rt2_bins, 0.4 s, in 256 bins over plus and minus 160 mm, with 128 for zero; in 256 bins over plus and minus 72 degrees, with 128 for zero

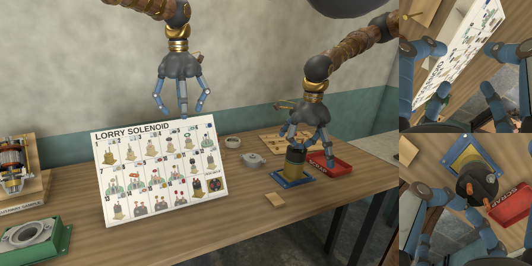R 380 -28 152, 0 0 -100, 1 -100 0, 6, tips 0 -13 163, 120 0 175, 0 13 163, -122 0 175. L 505 384 319, 0 0 -100, -17 -99 0, 83, tips 0 51 179, 52 0 179, 0 -51 178, -52 0 179. Base. Camera -191 553 569, 86 -28 -43, -32 -95 -3

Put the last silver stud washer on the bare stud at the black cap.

0 129 128 124 128 128 128 255 128 128 128 128 128 128 128 128 128 128 128 128 128 128 128 128 128 128 146 128 128 128 128 128 128 128 128 128 128 128 128 128 128 128
